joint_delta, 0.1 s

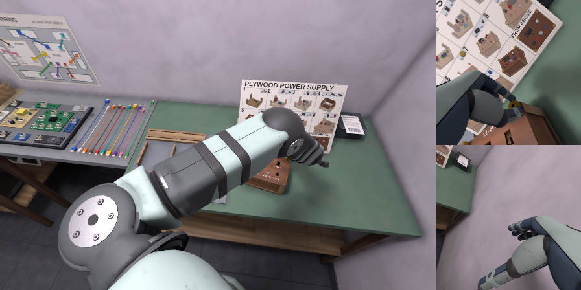R joints 166 -1 -85 100 -79 -37 -11, 332 -454 549, 0 0 -100, 100 0 0, 81, tips 13 -10 103, 18 89 104, 3 90 105, -11 90 102. L joints 99 -13 6 63 29 -6 34, 638 158 93, 0 0 -100, -85 -53 0, 4, tips 13 -27 104, 13 -52 105, 5 -37 60, -9 -34 54. Torso joints 839. Base. Head 43 52. Camera 110 50 765, 45 42 -79, 69 -73 0

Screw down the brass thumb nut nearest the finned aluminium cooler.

R500499500501500500500500 L522518481550418558426496t501492498i501509497m500500498r500500498 B500500500
